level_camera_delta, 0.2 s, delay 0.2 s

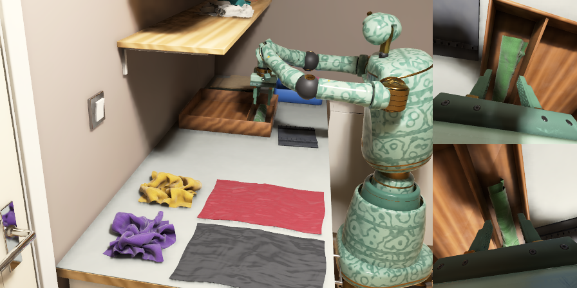R 242 626 2072, 0 100 0, 98 0 -20, 50. L 218 626 1950, -1 100 -1, -98 -1 18, 50. Base. Camera 740, 1 39 92, 100 -3 0

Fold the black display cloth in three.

R500499500500506501497 L499499499501494500497 B500500500
